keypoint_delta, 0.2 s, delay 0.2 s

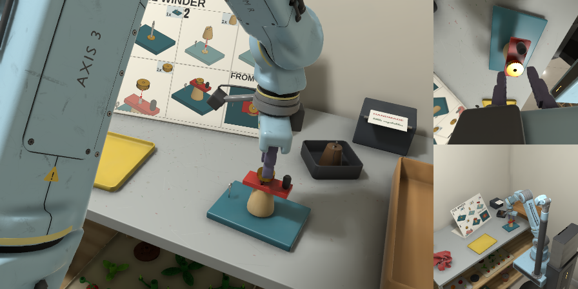R 108 355 557, 0 100 0, -7 0 -100, 33. Base. Camera 1287, 4 52 85, 100 -7 0

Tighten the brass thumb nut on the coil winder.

R487500494455499482543499519 B500500500
